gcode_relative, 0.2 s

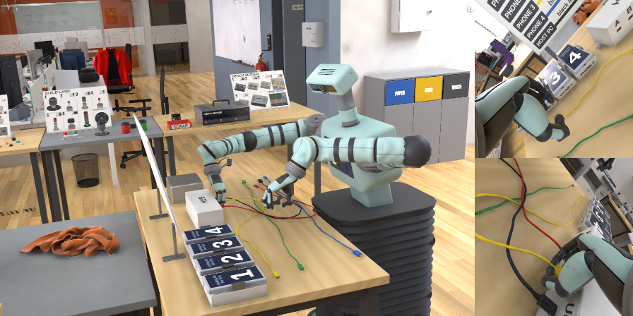R 593 -22 29, 1 -9 -100, 0 100 -9, 0, tips 16 30 90, 16 43 92, 6 38 53. L 502 333 131, 0 0 -100, -100 1 0, 15, tips 14 -20 90, 14 -58 92, 5 -37 62. Base. Camera 979 1626 696, -26 -93 -28, -96 28 -5

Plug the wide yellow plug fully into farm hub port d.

T1 G91 G1 X0.7 Y-0.1 Z0.4 A0.0 B0.0 C0.0 S0.2
T2 G91 G1 X-0.5 Y0.2 Z0.2 A0.0 B0.0 C0.0 S14.7
